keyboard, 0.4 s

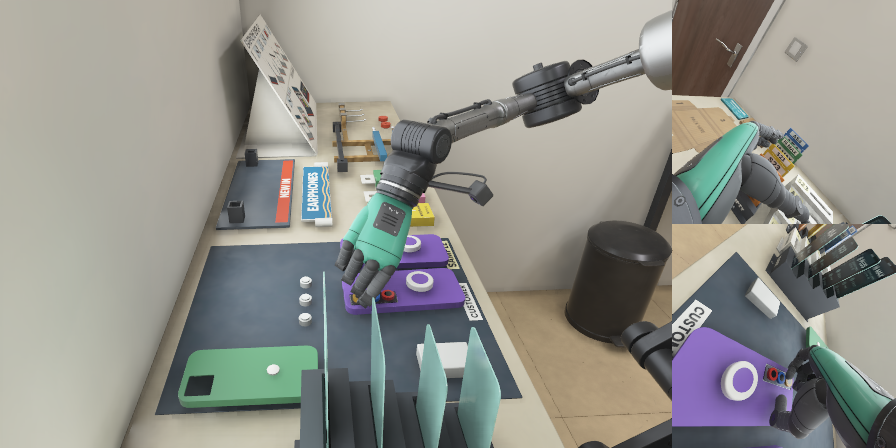R 34 421 526, -33 94 12, -26 3 -97, 13, tips 17 27 106, 18 67 104, 7 43 74, -10 40 66, -22 39 59. L 199 191 -53, -79 24 57, 59 3 81, 96, tips 15 12 123, 21 -106 124, 4 -106 125, -13 -107 122, -28 -104 102. Base. Camera 431, -1 51 86, 100 1 0

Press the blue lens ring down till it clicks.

R> d1 r15 x1 index 0 0 3
